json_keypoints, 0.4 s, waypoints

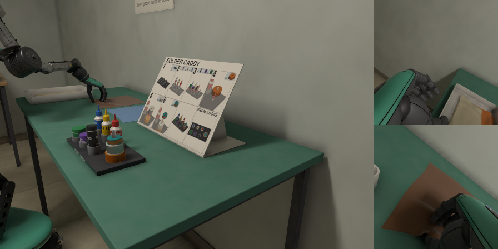R 485 -364 15, 5 1 -100, 76 -64 3, 26, tips 16 26 125, 21 68 126, 4 68 125, -12 68 122, -28 70 110. L 485 144 212, 16 -81 -57, -99 -14 -8, 40, tips 15 -20 124, 21 -74 125, 4 -75 125, -12 -75 122, -28 -76 109. Base. Camera -794 -1180 334, 93 22 -30, 24 -97 0
{"right": {"points": [479.0, -365.4, 135.3, 466.8, -349.5, 14.8, 502.3, -379.4, 16.2], "thumb": [15.6, 26.3, 124.6], "index": [20.8, 67.6, 125.6], "middle": [3.9, 67.9, 125.0], "ring": [-12.4, 68.0, 121.9], "little": [-27.7, 70.0, 109.5]}, "left": {"points": [465.4, 240.8, 280.3, 455.4, 139.6, 209.9, 514.5, 148.2, 214.6], "thumb": [14.9, -19.5, 124.4], "index": [21.2, -74.1, 125.2], "middle": [4.0, -74.7, 125.0], "ring": [-12.2, -75.0, 121.9], "little": [-27.8, -76.4, 108.9]}, "base": [0.0, 0.0, 0.000]}

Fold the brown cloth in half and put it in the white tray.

{"right": {"points": [474.2, -361.4, 137.0, 465.1, -347.9, 15.0, 506.6, -382.8, 20.2], "thumb": [14.6, 18.7, 124.3], "index": [20.8, 72.6, 125.6], "middle": [3.9, 72.8, 125.0], "ring": [-12.4, 73.0, 121.9], "little": [-27.7, 75.0, 109.5]}, "left": {"points": [465.7, 240.6, 280.2, 455.6, 139.4, 209.8, 514.7, 148.0, 214.5], "thumb": [15.0, -19.3, 124.4], "index": [21.1, -74.2, 125.1], "little": [-27.8, -76.5, 108.9]}}
